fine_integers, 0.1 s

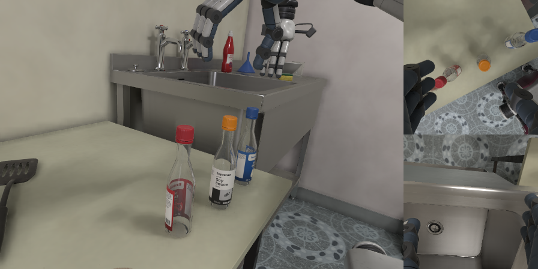R 541 -291 259, 0 0 -100, 0 100 0, 126, tips 0 -75 145, 23 74 147, 0 74 147, -23 74 147. L 555 129 297, 25 -8 -97, -69 -71 -12, 89, tips 0 54 145, 23 -53 147, 0 -53 146, -23 -53 147. Camera 429 547 296, 35 -88 -31, -91 -40 9
54113,-29129,25925,-13,-31408,-2,12610,0,-7532,14508,2303,7363,14674,0,7363,14674,-2303,7363,14674,55470,12921,29712,-28592,11816,-4057,8916,0,5386,14509,2303,-5252,14670,0,-5300,14650,-2303,-5265,14659

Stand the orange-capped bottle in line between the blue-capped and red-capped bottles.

54142,-29148,25939,-10,-31411,1,12610,0,-7528,14510,2303,7360,14675,0,7360,14675,-2303,7360,14675,55501,13433,30462,-28584,11801,-4008,9024,0,5455,14502,2303,-5297,14666,0,-5349,14692,-2303,-5291,14628
